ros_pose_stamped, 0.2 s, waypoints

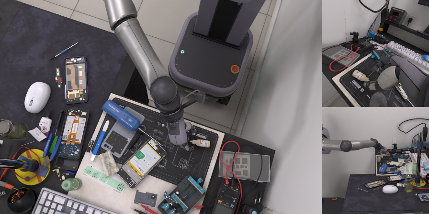R 588 25 68, -12 50 -86, 98 20 -2, 26, tips 12 13 105, 12 66 105, 5 36 63, -9 34 55. Camera 718 -20 912, -22 -9 -97, -35 94 -1
pose: {position: {x: 0.5875, y: 0.0250, z: 0.0681}, orientation: {x: -0.609, y: -0.746, z: -0.163, w: 0.214}}
gripper: {position: 0.0255}
thumb: {thumb_x: 0.0123, thumb_y: 0.0130, thumb_z: 0.1047}
index: {index_x: 0.0125, index_y: 0.0658, index_z: 0.1054}
middle: {middle_x: 0.0053, middle_y: 0.0364, middle_z: 0.0626}
ring: {ring_x: -0.0085, ring_y: 0.0339, ring_z: 0.0553}

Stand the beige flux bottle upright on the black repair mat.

pose: {position: {x: 0.5882, y: 0.0213, z: 0.0688}, orientation: {x: -0.599, y: -0.740, z: -0.194, w: 0.237}}
gripper: {position: 0.0256}
thumb: {thumb_x: 0.0124, thumb_y: 0.0127, thumb_z: 0.1047}
middle: {middle_x: 0.0053, middle_y: 0.0364, middle_z: 0.0618}
ring: {ring_x: -0.0085, ring_y: 0.0339, ring_z: 0.0554}
